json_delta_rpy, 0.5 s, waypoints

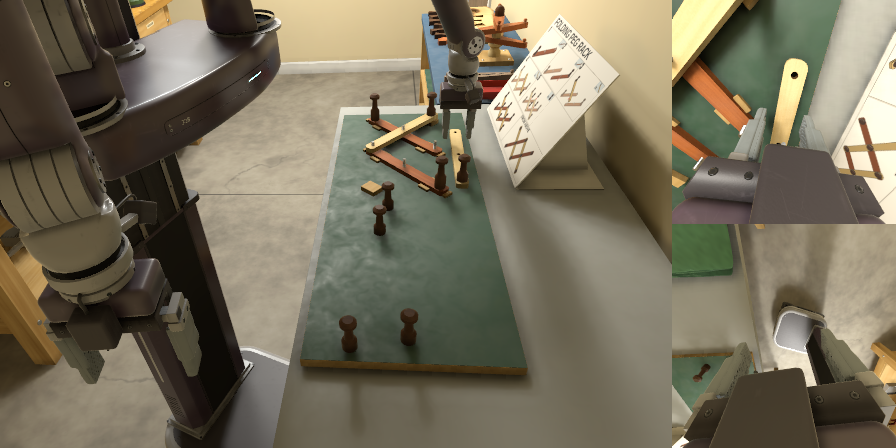R 270 -362 227, 0 0 -100, -88 -47 0, 94. L 379 554 60, 0 0 -100, 95 32 0, 46. Base. Camera 608 -536 633, -38 69 -61, 90 43 -7

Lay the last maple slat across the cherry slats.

{"right": {"position": {"x": -0.1, "y": 0.0, "z": 0.1}, "rotation": {"roll": 0.1, "pitch": 0.0, "yaw": 0.0}}, "left": {"position": {"x": 3.2, "y": -0.9, "z": -27.8}, "rotation": {"roll": 0.0, "pitch": 0.0, "yaw": -0.5}}}
